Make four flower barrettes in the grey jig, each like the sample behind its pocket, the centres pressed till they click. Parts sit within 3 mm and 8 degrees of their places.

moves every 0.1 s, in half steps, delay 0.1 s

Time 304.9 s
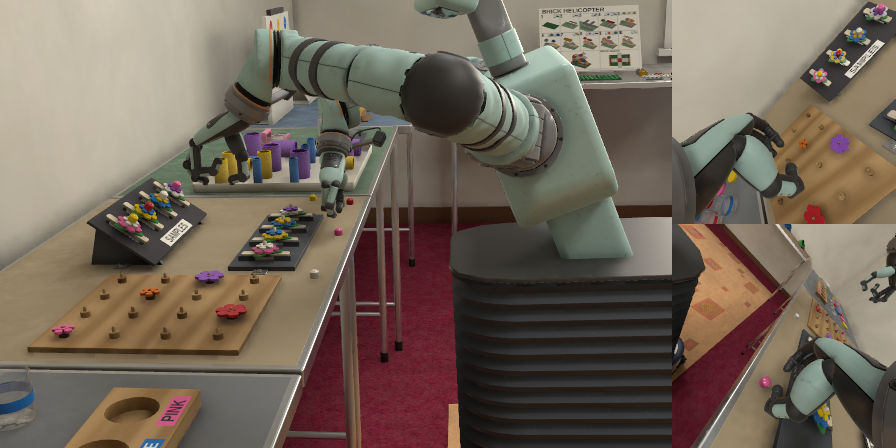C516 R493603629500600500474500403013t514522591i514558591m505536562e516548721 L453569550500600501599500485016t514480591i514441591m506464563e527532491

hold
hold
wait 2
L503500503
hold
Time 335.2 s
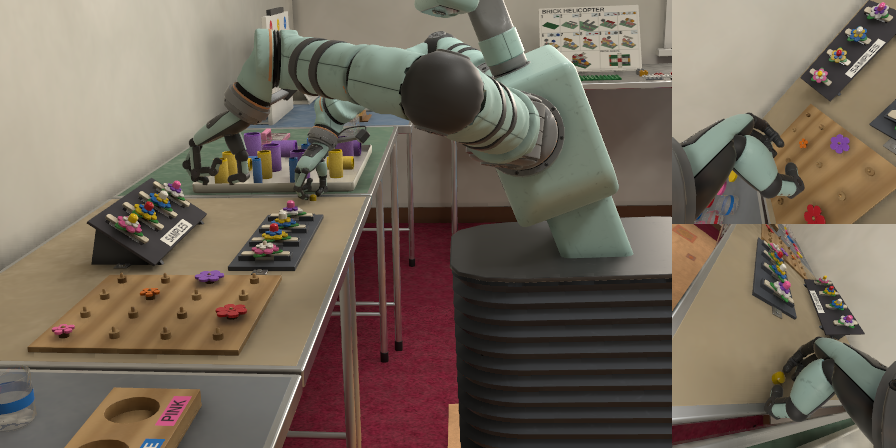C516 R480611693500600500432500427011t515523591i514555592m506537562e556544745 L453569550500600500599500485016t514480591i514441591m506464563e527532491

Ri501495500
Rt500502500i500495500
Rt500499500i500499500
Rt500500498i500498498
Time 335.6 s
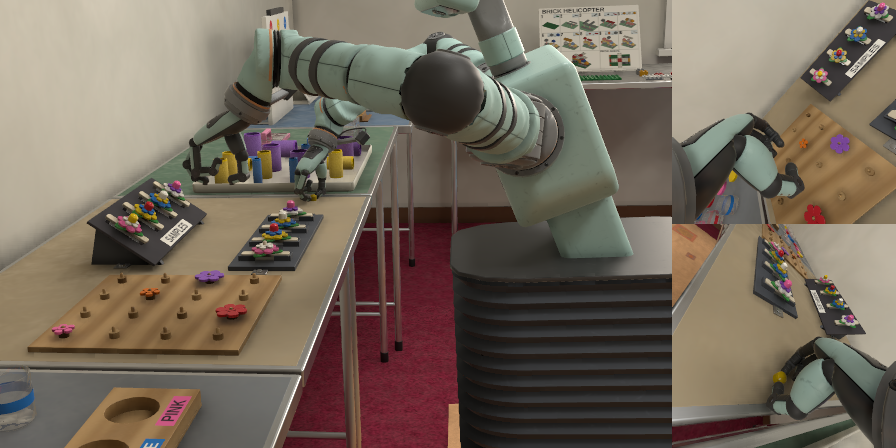C516 R480612693499600500432500427005t515526591i515550592m506537562e555545745 L453568550500600500599500485016t514480591i514441591m506464563e527532491

Rt500504497i501495497m500500498
Rt500506496i501494496m500500497
Rt501506498
R502500499t501507498i501493497m500500497
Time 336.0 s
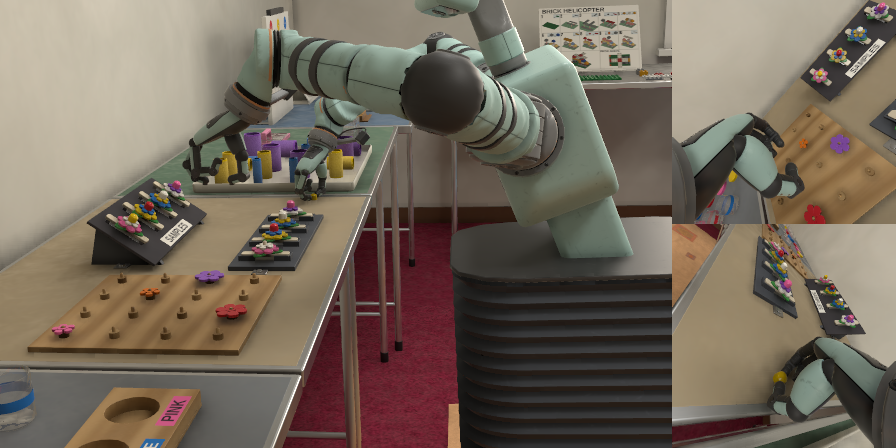C516 R480612693499600500431500427004t514526589i515549591m506537560e555545745 L453569550500600500599500485016t514480591i514441591m506464563e527532491

R502492499
R501484496m500500497
R499470483
R495460465
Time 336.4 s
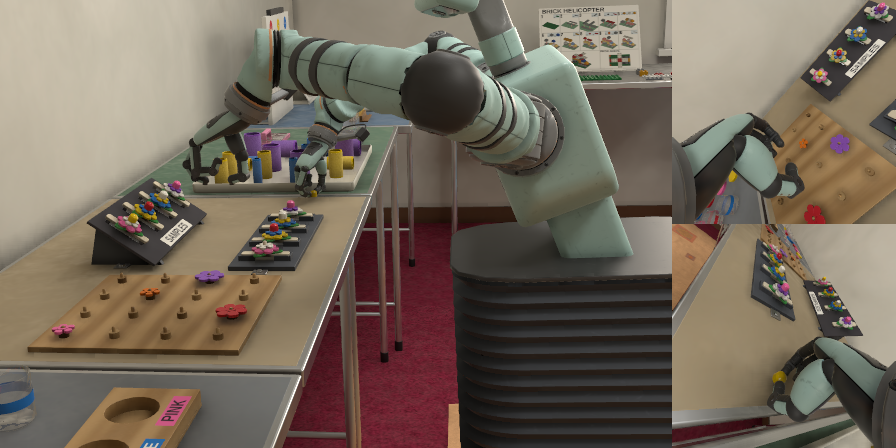C516 R480609692499600500431500427003t515527590i515549591m506537556e555544745 L453569550500600500599500485016t514480591i514441591m506464563e527532491

R492460440m500500498
R490464418
R486470403t501506498i501494497m500500498
R484476394t501505498i501495498m500501498e417500464
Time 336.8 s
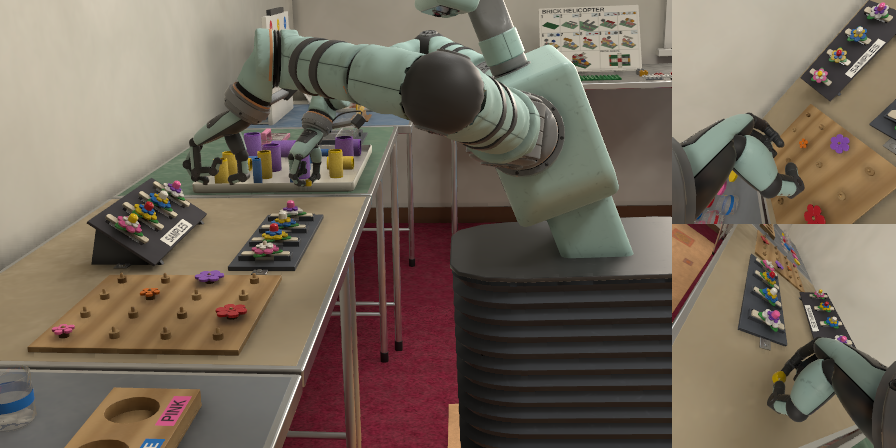C516 R477600677500600501431500427003t515527590i515549591m506537554e549543743 L453569550500600500599500485016t514480591i514441591m506464563e527532491

R484482392t501504498i501496498e413496455
R485488390t500505498i501495498
R485494390t500506498i501494497
R486500392498500499500i501493497
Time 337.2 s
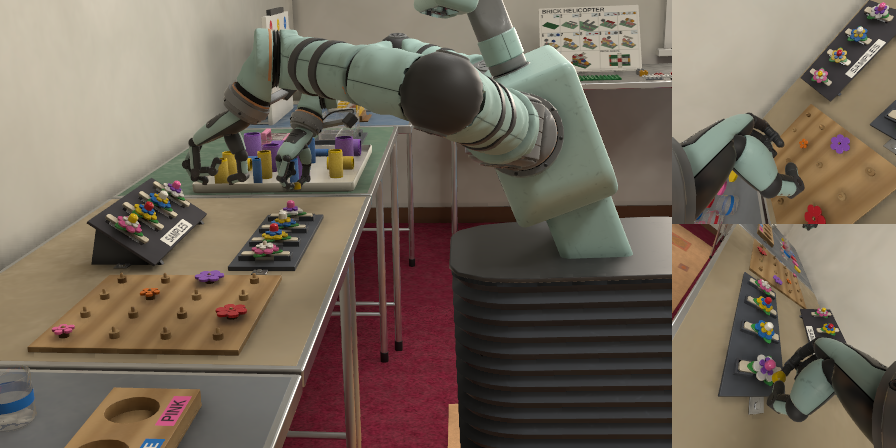C516 R473596653500600501432501427004t515527590i515549591m506538553e530543733 L453569550500600500599500485016t514480591i514441591m506464563e527532491

R484502392t500507497
R484502392t501508497i502492496
R484502392
R484502392i501492496
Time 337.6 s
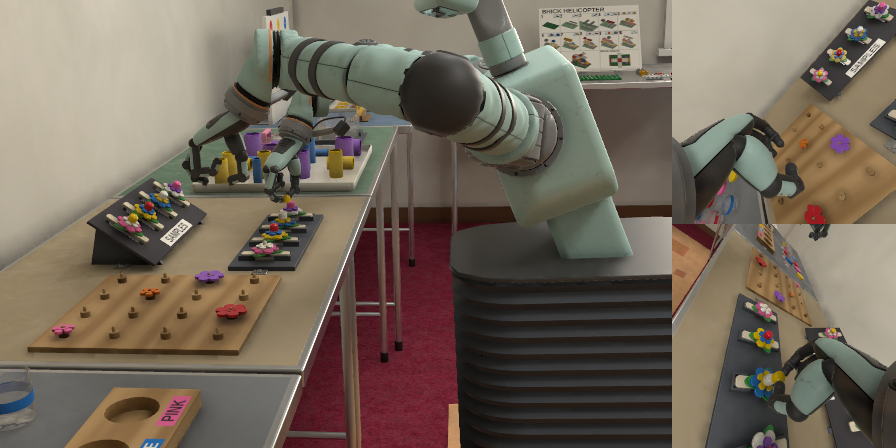C516 R469596629501600501432501427004t514527590i516549592m506538553e513544717 L453569550500600500599500485016t514480591i514441591m506464563e527532491

R484502392e450498403
R484504394
R486508403
R488508416
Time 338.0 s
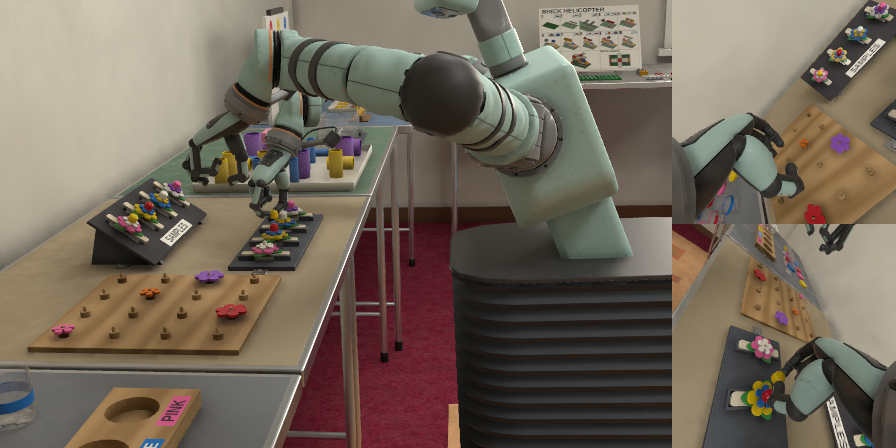C516 R465597604501600501432501427004t515527590i515548592m506538553e501544695 L453569550500600500599500485016t514480591i514441591m506464563e527532491

R491508437
R493508459
R497506481
R501504496t501507497i502493496
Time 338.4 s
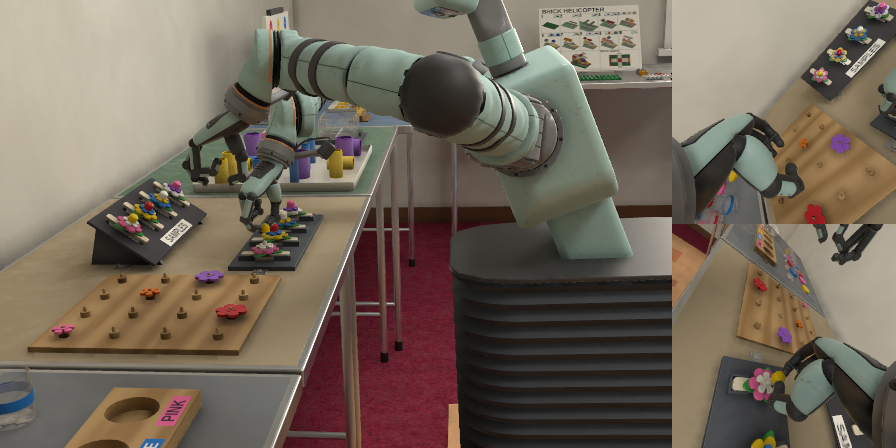C516 R463598591500600501432501427004t515527590i515548592m506538553e498546680 L453569550500600500599500485016t514480591i514441591m506464563e527532491

Rt501504499i501495498
Rt501503499i501496498m500500501
R501502502
R501510504494500498500t500504499
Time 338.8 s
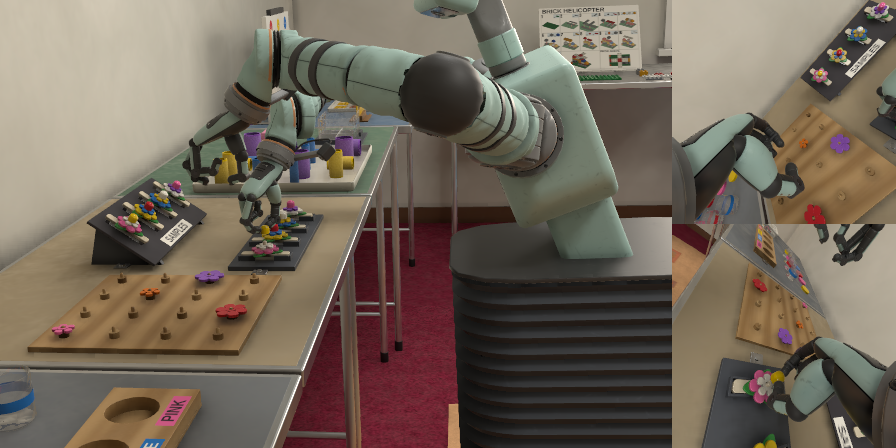C516 R463598591500600500432500427004t515527590i516548592m506538553e498546680 L453569550500600500599500485016t514480591i514441591m506464563e527532491

R500518506489500495500m500500501
R501518504
R501514502496500499500
R504512501
